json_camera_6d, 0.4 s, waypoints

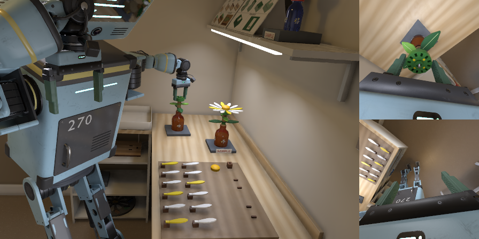R -236 -41 642, -7 93 36, -56 27 -79, 110. L 1 -135 1729, -9 93 36, -77 17 -61, 67. Base. Camera 733, 7 -93 -36
{"right": {"position": [-0.236, -0.041, 0.642], "rotation": [0.828, 0.258, -0.497, -0.556, 0.266, -0.788], "gripper": 0.110}, "left": {"position": [0.001, -0.135, 1.729], "rotation": [0.629, 0.334, -0.702, -0.773, 0.167, -0.612], "gripper": 0.067}, "base": [0.000, 0.000, 0.000]}

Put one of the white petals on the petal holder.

{"right": {"position": [-0.236, -0.041, 0.643], "rotation": [0.828, 0.258, -0.497, -0.556, 0.266, -0.788], "gripper": 0.110}, "left": {"position": [0.010, -0.165, 1.682], "rotation": [0.660, 0.326, -0.677, -0.747, 0.180, -0.640], "gripper": 0.067}, "base": [0.000, 0.000, 0.000]}
